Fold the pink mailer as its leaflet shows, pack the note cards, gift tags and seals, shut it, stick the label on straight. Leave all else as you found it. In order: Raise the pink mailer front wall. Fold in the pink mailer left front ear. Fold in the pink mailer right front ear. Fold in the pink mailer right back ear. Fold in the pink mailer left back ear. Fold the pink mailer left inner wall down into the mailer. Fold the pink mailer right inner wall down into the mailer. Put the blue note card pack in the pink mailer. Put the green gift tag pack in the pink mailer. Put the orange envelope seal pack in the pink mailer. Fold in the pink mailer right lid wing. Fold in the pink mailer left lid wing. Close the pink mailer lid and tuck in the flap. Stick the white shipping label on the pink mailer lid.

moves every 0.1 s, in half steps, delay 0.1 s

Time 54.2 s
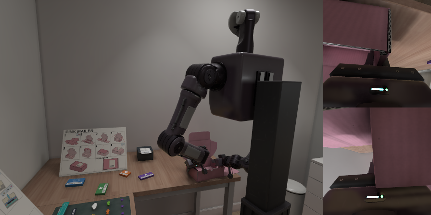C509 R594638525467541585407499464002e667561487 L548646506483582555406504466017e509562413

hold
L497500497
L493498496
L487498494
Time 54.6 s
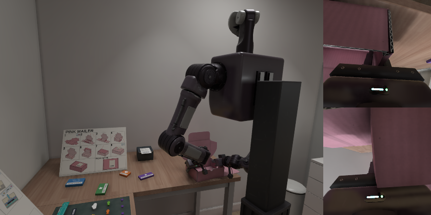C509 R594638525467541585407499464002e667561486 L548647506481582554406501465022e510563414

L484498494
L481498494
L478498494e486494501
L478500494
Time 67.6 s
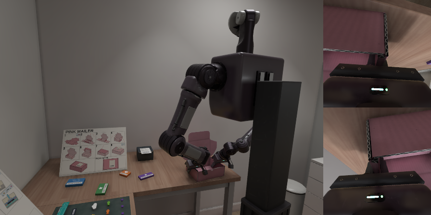C509 R595647523475582551406493465014e676547507 L548648506481583553406501465009e510563415

hold
hold
R500498500503500497500
R499498499505500491500
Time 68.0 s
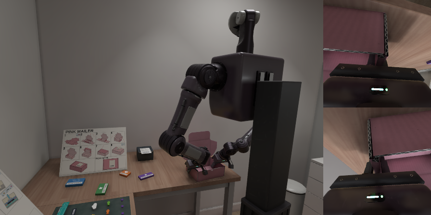C509 R595647523476582552406495465019e676547507 L548648506481582553406501465009e510563415

R494498497505500486500
R496498496504500490500
hold
hold
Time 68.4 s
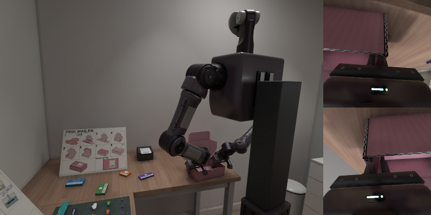C509 R595647523481582554406502465019e673549507 L548648506481583553406501465009e510563415

R497500497500500500487
hold
hold
hold
hold
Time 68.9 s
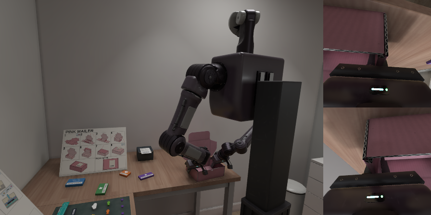C509 R595647523481582554406502465016e673549507 L548648506481583553406500465009e510563415

hold
hold
R498498496500500503497
R498498496498500509497
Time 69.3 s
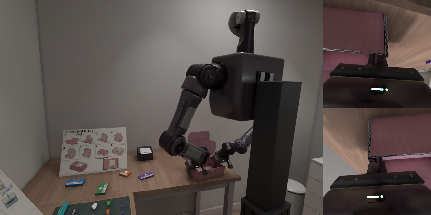C509 R595647523480582553406500465008e674549507 L548648505480583553406500465009e510563415

R500498497498500509497
R501498499496498510500
hold
R501498499496498510500
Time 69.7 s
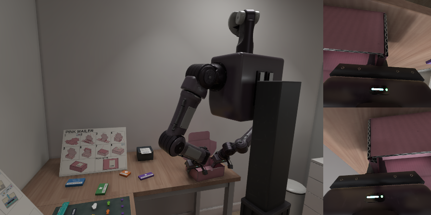C509 R595647523479582553406498466009e675548507 L548648505480583553406500465009e510563415

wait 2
R500500497500498503500
R500504497501498499500
R500510497501498499500 L499504499
R500514497501498499504 L499504501504500501504
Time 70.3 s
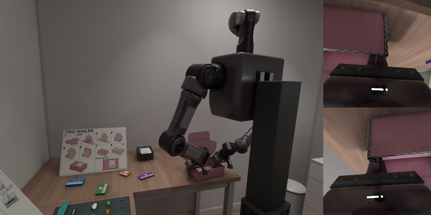C509 R595647523480582553406500466008e674549507 L548648505480583552406500465009e510563415

R500520497 L499508501
R500524497 L499512501
R500526497 L499516501
R498528496503498503504 L499520499
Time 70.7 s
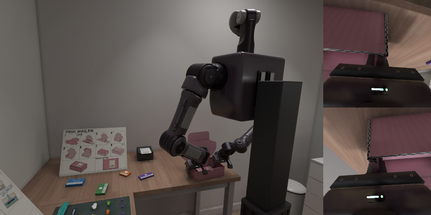C509 R595647523481583553406500465008e674549507 L548648506481583552406501465013e511563415

R500522500504500501497 L499522499503500503497
R500524500506500500509 L499524499504500504510
R500522500 L497522500504500504509
R500520500 L497520500
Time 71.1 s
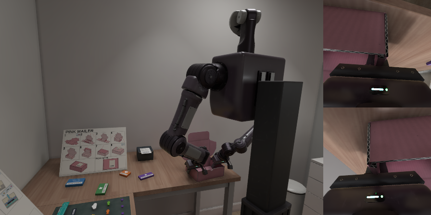C509 R595649522480584551406499465012e674549506 L548649506481583552406501465013e511563415

hold
L497518500507500504500
hold
hold
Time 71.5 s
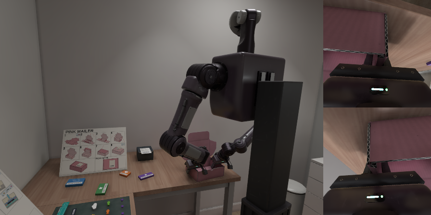C509 R595649522480584551406499465022e674549506 L548649506482584552406501465022e511563415

hold
hold
R499504501508500500496 L497512500
R499494501508500497485 L497506500
R499494501 L497504500
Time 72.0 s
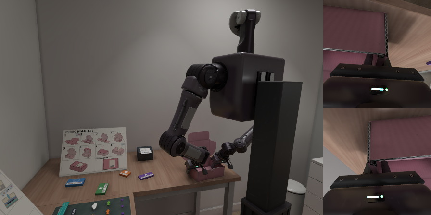C509 R595648522481584551407500464022e675549506 L548649505481584552406501465022e511563415

R497496500
hold
hold
hold
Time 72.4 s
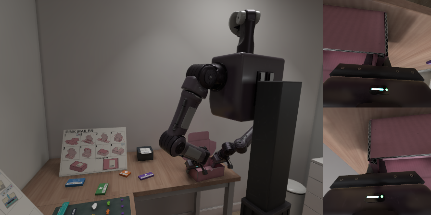C509 R595647523481583553406501465009e674549506 L548648506481583553406501465022e510563415

hold
hold
hold
hold
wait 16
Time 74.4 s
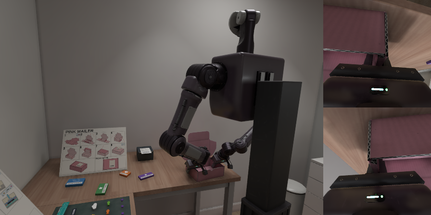C509 R595647523481583553406501465009e674549506 L548648506481583553406501465022e511563415

hold
hold
hold
hold
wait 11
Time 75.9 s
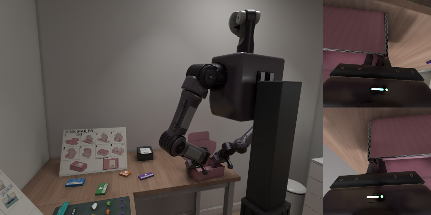C509 R595647523481583553406501465009e674549506 L548648506481583553406501465022e511563415

hold
hold
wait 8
R497500497503500506500
R497500497500500508500
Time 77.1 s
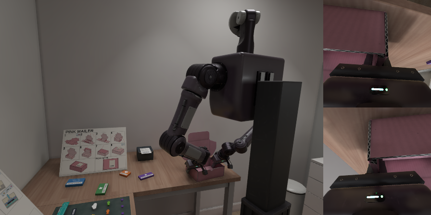C509 R595647523481583553406501465009e674549506 L548648506481583553406501465022e511563415

R499502499502500504500
R499502499503498500500
hold
hold
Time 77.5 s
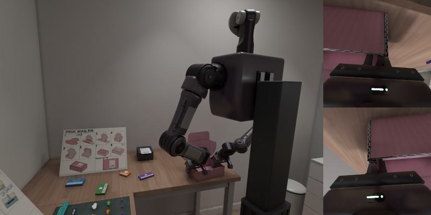C509 R595647523481583552406500465009e675549506 L548648506481583553406501465022e511563415

R497508497
R497514497
R497520497504500501500
R497526497
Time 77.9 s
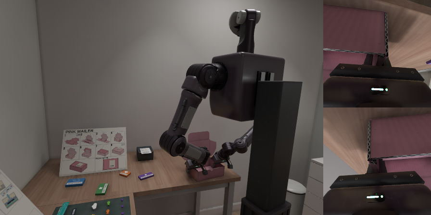C509 R595647523481583553406500466009e674549506 L548648506481583553406501465022e511563415

R499530499
R499534499
Re482512500
hold
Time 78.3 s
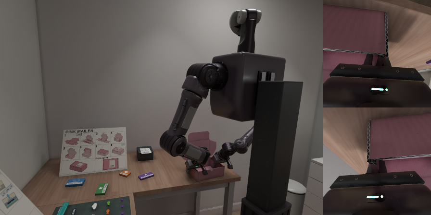C509 R595647523481583553406500466009e674549506 L548648506481582553406501465022e511563415

hold
hold
R499526499
R499518499501498501504
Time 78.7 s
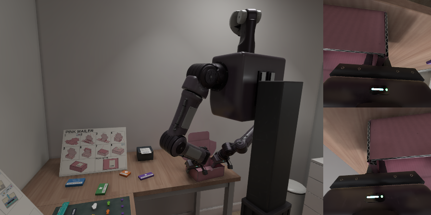C509 R595647523481582553406500466009e674549507 L548648506481583553406501465022e511563415

R497516497
hold
R499518499
R500518500
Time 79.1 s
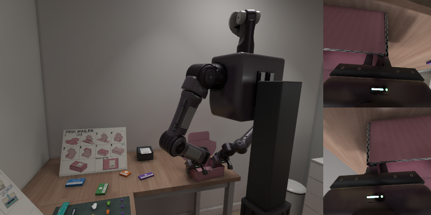C509 R595648522480583552406500465013e674549507 L548648506481583553406501465022e511563415

R500520500503500500496
R500522500
hold
hold
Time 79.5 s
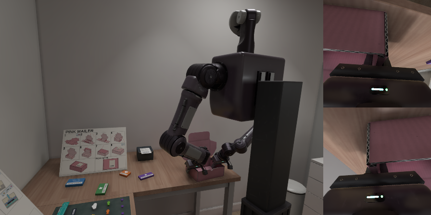C509 R595649522481583552406500466010e674549506 L548648506480583553406501465022e511563415

hold
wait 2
R497512500
R497504500506496503512
hold
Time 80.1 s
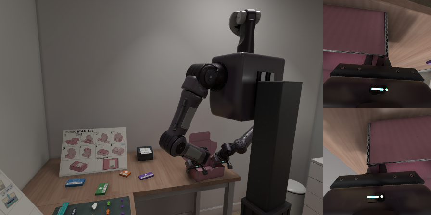C509 R595649522482584552406500466009e674549506 L548648506481583553406501465022e511563415

R497502500
hold
hold
R500506500504500501500
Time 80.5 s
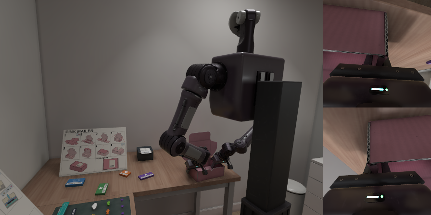C509 R595648522480583552406500465021e674549507 L548648506481583553406501465022e511563415

hold
hold
R502460491 L501464490
R508416483 L503422481
R509398481503498500500e527462524 L506400478e464482495
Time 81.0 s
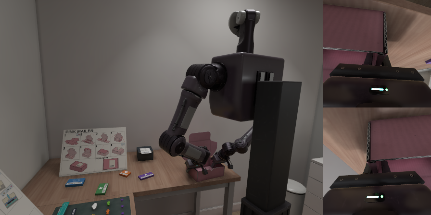C509 R595645522480583552406500465021e675548507 L548645505480583553406500465022e509563414

R512406478501492499518 L500404476501498501540e465482503
R513436482501480496500 L468432479500486500540
R513468485500468494500 L434462478499474499540
R514486488500464494500 L414484479500466497540
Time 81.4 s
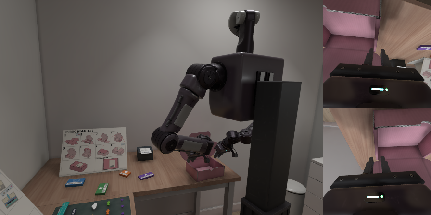C509 R597626517477583551409501458023e682539511 L546626500478582552408500461022e502559412

R515494487498464496500 L408496479500464497540
R515498487497462494500 L408500479499466499538
R515498487498462493500 L408500479499466499500e484482472
R515500487500464494500 L408500479500464497500e488482468
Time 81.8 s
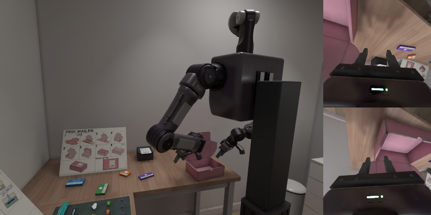C509 R601624515467585542425504434039e690530512 L526624496467583544421502438062e498555405

R515500487497464494500 L408500479500464497500
R515500487497464494500 L410500478499466499500
R515500487497464494500 L410500478497466497500
R515500487497464494500 L411500479498466496500
